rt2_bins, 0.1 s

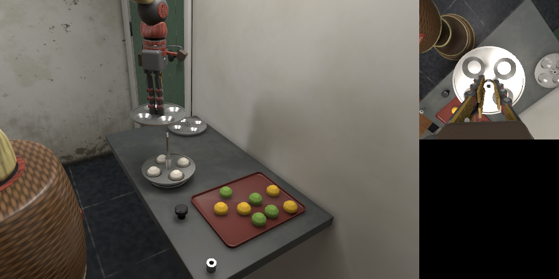R 509 86 986, 0 0 -100, 75 66 0, 20. Base. Camera 87 -620 1323, 59 64 -49, 75 -66 4

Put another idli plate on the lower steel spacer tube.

0 125 116 127 128 128 128 236 128 128 128
